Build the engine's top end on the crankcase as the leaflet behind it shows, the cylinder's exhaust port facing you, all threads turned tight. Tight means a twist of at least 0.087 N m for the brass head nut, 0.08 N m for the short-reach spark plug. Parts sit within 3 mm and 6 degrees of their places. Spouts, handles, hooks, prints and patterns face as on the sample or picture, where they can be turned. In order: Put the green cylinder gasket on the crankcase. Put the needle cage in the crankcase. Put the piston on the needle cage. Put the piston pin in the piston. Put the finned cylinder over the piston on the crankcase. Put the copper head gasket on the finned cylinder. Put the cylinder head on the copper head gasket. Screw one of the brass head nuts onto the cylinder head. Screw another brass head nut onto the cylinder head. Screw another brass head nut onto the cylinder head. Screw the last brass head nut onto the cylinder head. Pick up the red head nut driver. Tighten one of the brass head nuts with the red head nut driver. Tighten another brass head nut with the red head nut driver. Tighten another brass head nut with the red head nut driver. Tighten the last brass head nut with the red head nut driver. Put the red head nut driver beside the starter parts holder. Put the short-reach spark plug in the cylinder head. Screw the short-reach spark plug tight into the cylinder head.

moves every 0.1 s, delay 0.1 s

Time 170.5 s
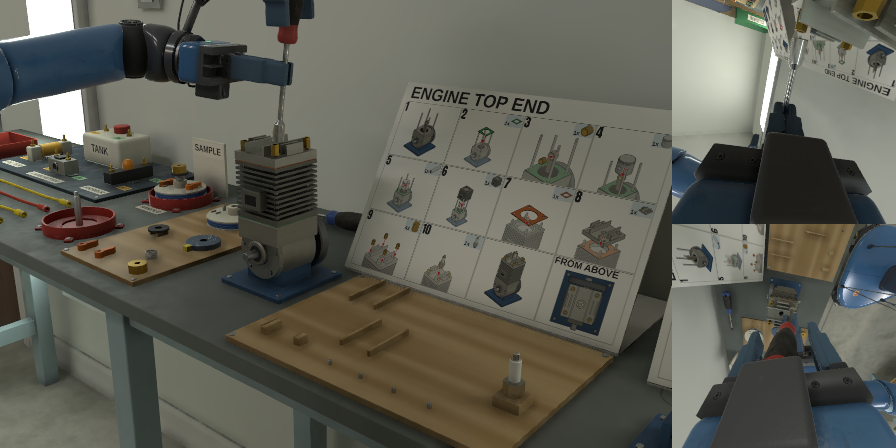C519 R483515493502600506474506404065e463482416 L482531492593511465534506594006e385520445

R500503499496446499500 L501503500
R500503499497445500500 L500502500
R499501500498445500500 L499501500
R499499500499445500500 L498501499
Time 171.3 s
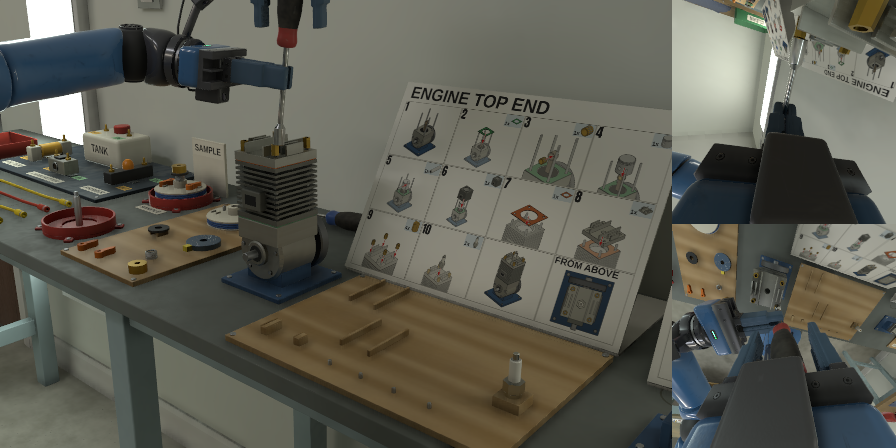C519 R483516493500600500599500484065e464476418 L482532492593510465534505594006e385520445

R499499499500446499500 L498501499
R499500499500445500500
R499500500500445500500 L498501500
R499500500500445500500
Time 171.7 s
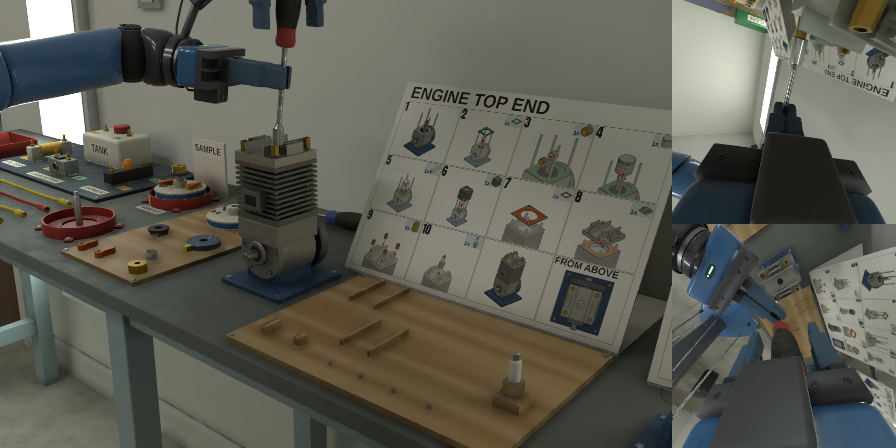C519 R483516493500600500578500562065e464477418 L482532492593510465534505594006e385520445

R498500500500445500500 L498501499
R498500500500446500500
R498499500500446500500 L498501501
R498499500500445500500 L498502501
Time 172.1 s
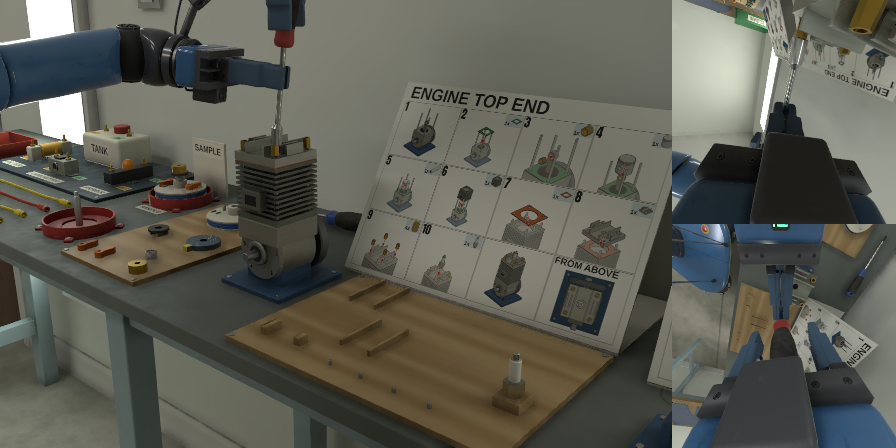C519 R482517493500600500506500600065e463477418 L481532492593510465534505594006e385520444

R498500500500445500500 L498502500
R496500499500445500500 L497501499500500499500
R494499499500445500500 L495500499500500497500
R493499499500456500500 L495500499500500495500
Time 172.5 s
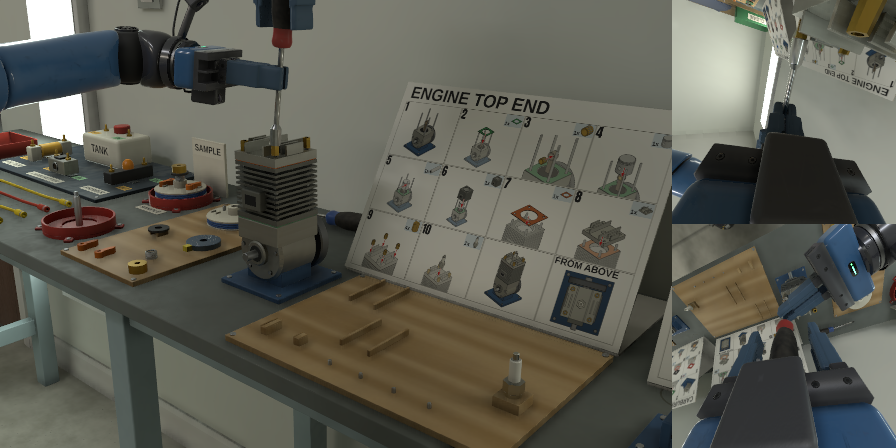C519 R481517493500600500438500578065e463478418 L481532492593509465534505594006e384520444

R492499498500472500500 L495501499500500495500
R493500498500486500500 L497500499501500495500
R494501499500495500500 L498500499501500496500
L499500499
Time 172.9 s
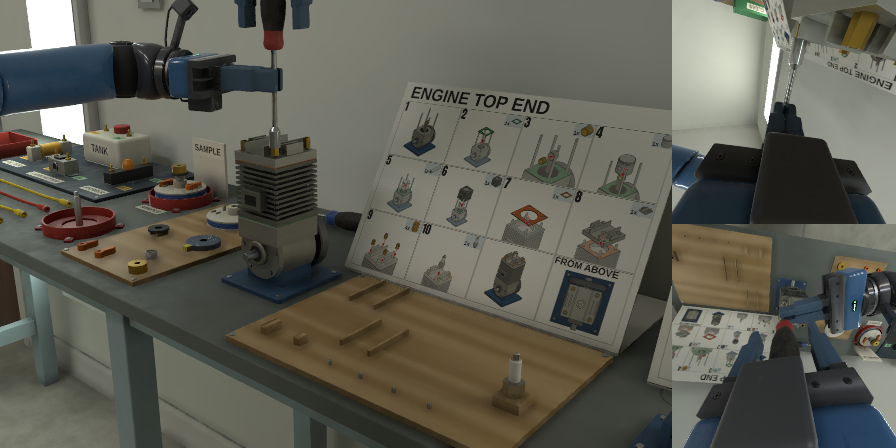C519 R478516493500600500409500541065e461479417 L479533492594502466534501594006e383521444

L500500500500500499500
R500500499
hold
hold
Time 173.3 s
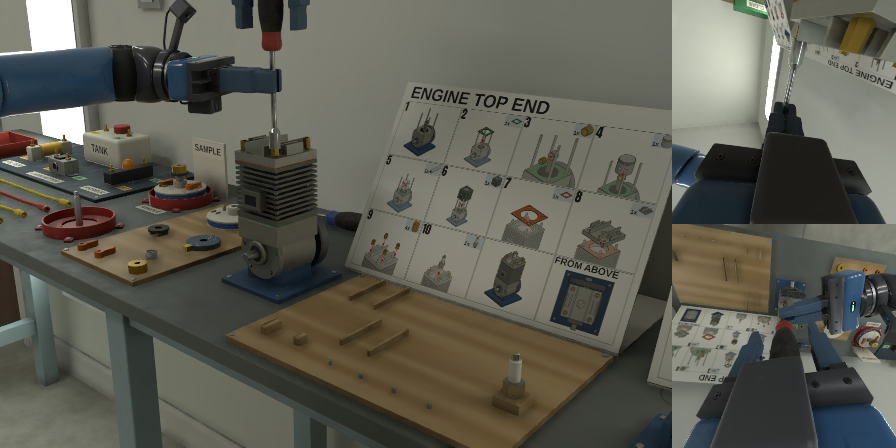C519 R477517492500600500408500540065e461480417 L479533492594500466534501594006e383521444

hold
L501499499
hold
L502499498
hold
L501499499
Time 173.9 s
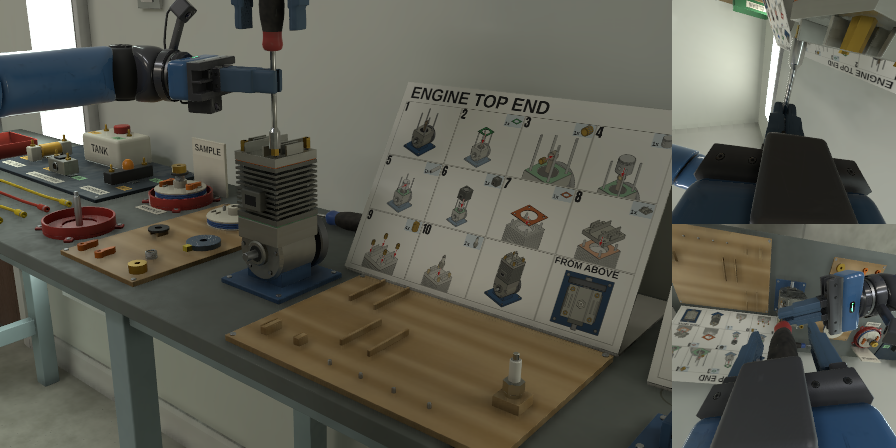C519 R477517492500600500408500540065e461480417 L479533492594501466534500594006e383521444

hold
R500500500
R500503500 L501501499
R500505500 L501503499
R500506499 L501504499
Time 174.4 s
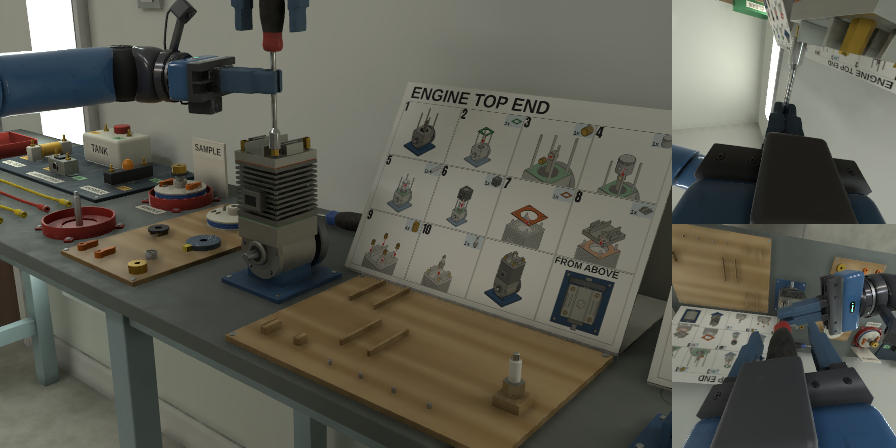C519 R477518492500600500408500540065e461480417 L479533492594501466534500594006e383521444

R501505499501500500460 L501503499500500499510
R501503500501500500460 L501502499
R500500500500500500460
hold
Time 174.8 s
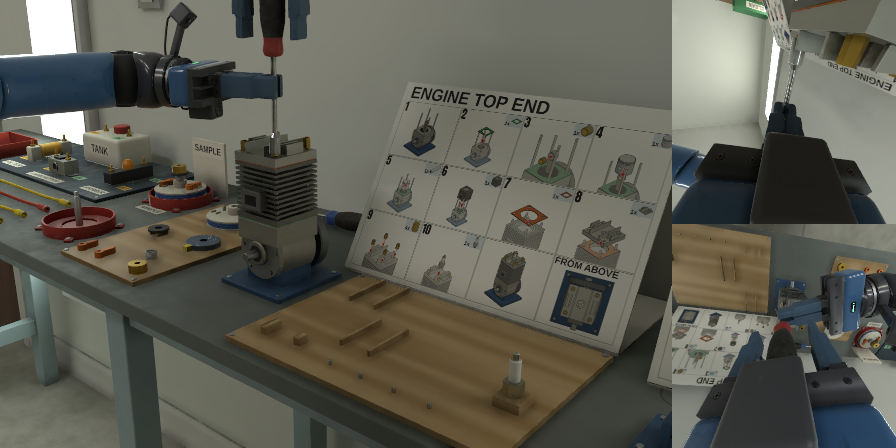C519 R477520492500600500408500540064e461481416 L479535491594500466534500594006e384521444

R500500499500500500460
R500500500500500500460 L500500500
R500500500500500500490
R500500500500500500490
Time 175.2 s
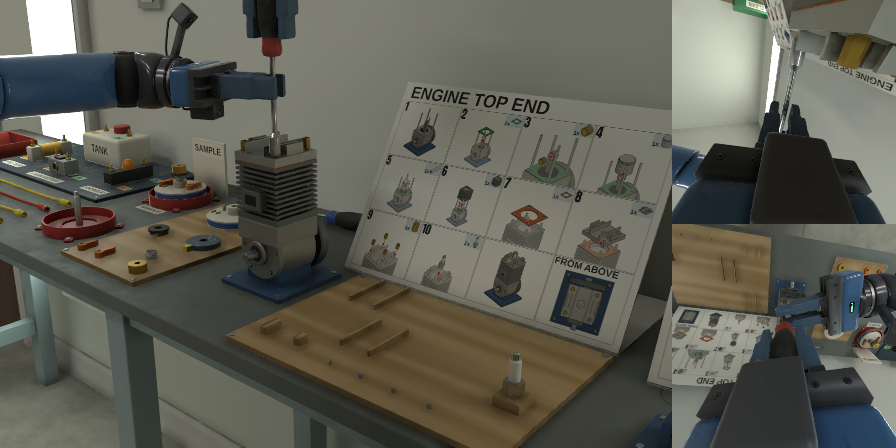C519 R477520492500600500408500540034e461481417 L479535491594500466534500594016e384520444

R500500500500506500490
R500500500500526500500 L500501500
R500500500500545500500 L500502500
R500500499500553500500
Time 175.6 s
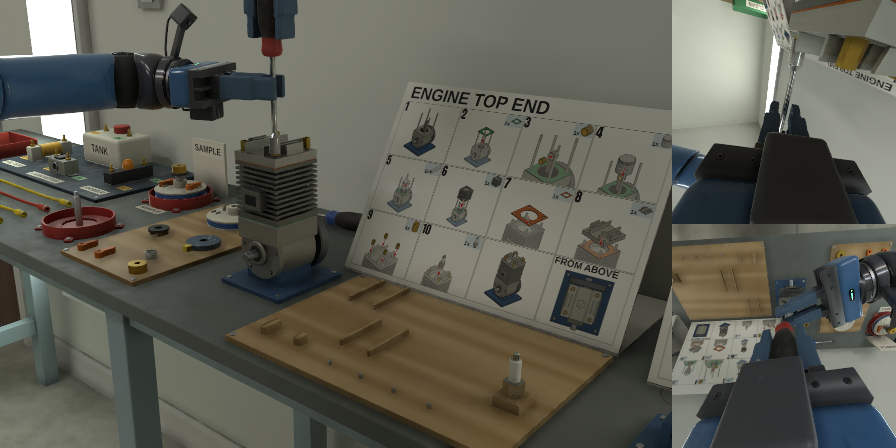C519 R477520492500600500423500563034e461481417 L479535491594500466534500594016e384520444

R500500499500555500500
R500500500500555500500 L500500499
R500500500499555500500
R500500500499556500500
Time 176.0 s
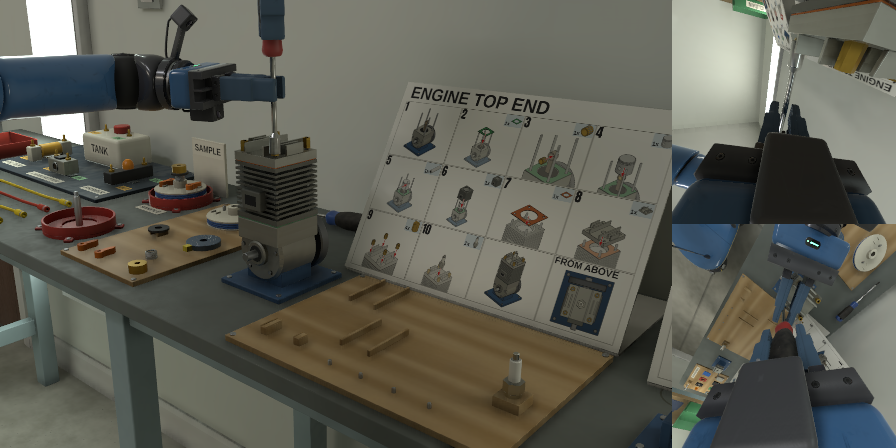C519 R477520492500600501495499600034e461481416 L479535491594500466534500594016e384520444

R499500499500556500500
R499500499500555500500
R500500499500555501500
R500500499500555501500
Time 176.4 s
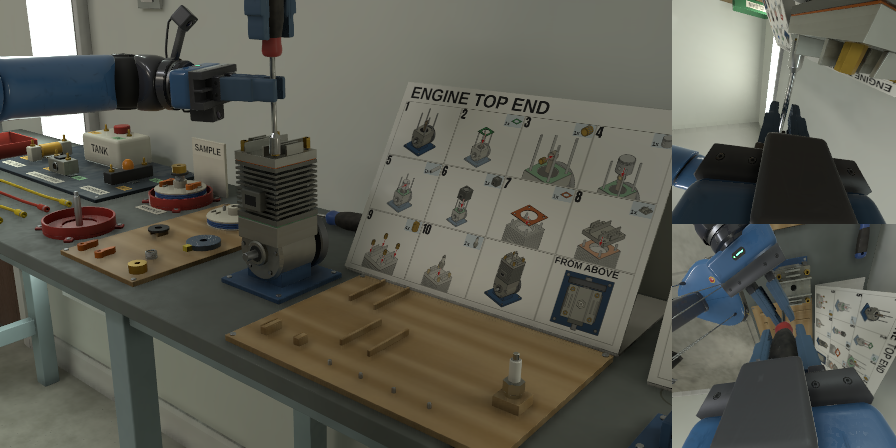C519 R477520492501600500572499570034e460481416 L479535491594500466534500594016e384520444

R499500500500555501500
R499500500500555500500
R499500500500555501500
R499500500500556501500
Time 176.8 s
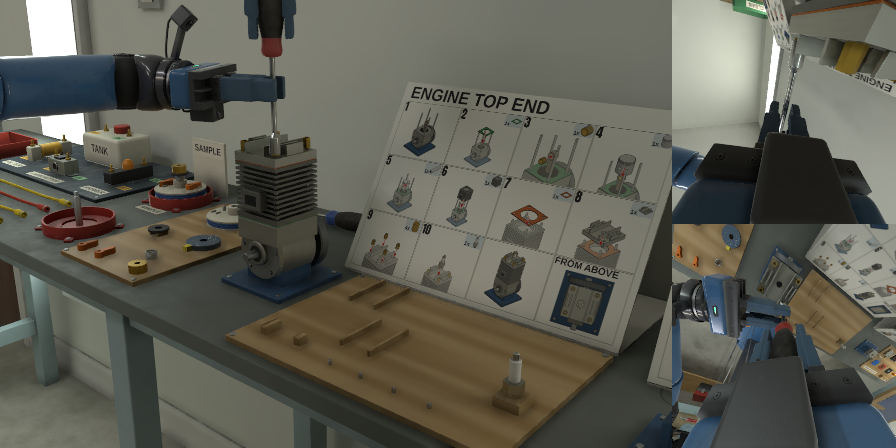C519 R477520492501600500600499493034e460481417 L479535491594500466534500594016e384520444

R499500500500556501500
R499500500500555501500
R499500500500555501500
R499500500501555500500
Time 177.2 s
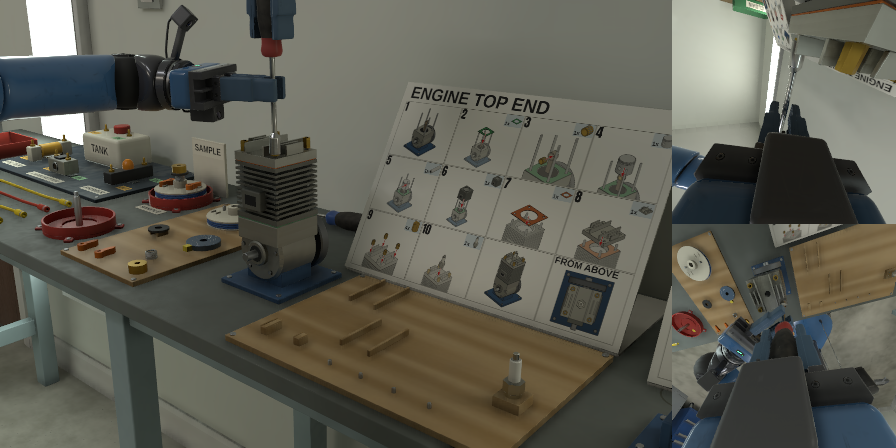C519 R477520492501600499561499421034e460480417 L479535491594500466534500594016e384520444

R499500500501555500500
R500500500501555501500
R500500500501555501500
R500500500500555500500
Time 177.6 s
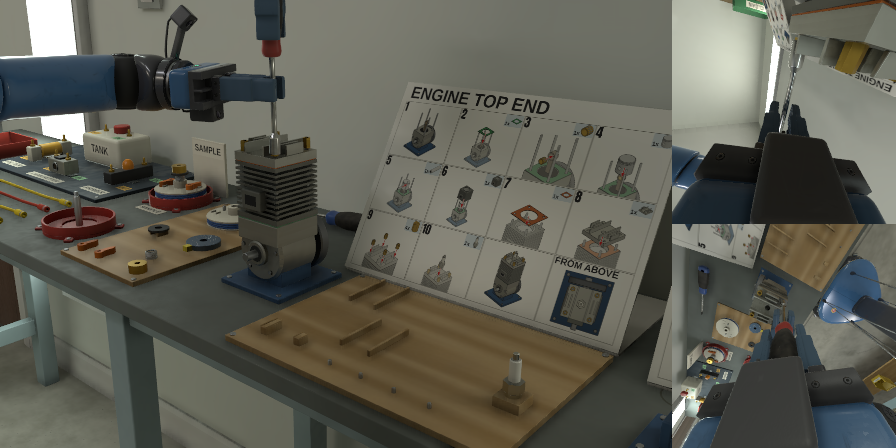C519 R477520492500600500482500402034e461481417 L479535491594500466534500594016e384520444

R499500501500555500500
R500500500500556500500
R500500500501556500500
R500500500501555500500
